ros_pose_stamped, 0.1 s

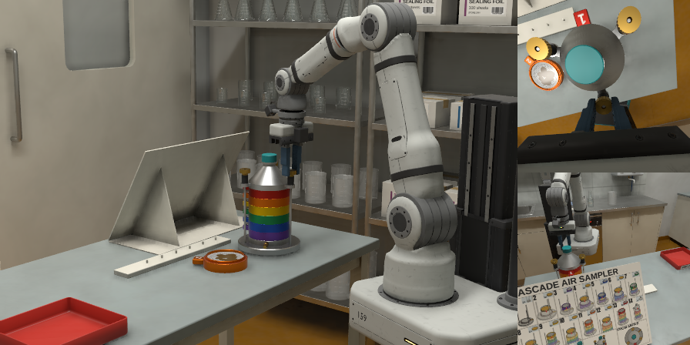R 74 -471 216, 0 -1 -100, -98 -19 0, 24. Base. Camera 1144 1181 621, -50 -84 -20, -86 51 0
pose: {position: {x: 0.0740, y: -0.4707, z: 0.2165}, orientation: {x: 0.773, y: -0.635, z: 0.001, w: 0.002}}
gripper: {position: 0.0241}
base: {forward: 0.0000, left: 0.0000, turn_left: 0.000}

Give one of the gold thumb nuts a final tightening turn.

pose: {position: {x: 0.0744, y: -0.4699, z: 0.2163}, orientation: {x: 0.603, y: -0.798, z: 0.005, w: -0.002}}
gripper: {position: 0.0002}
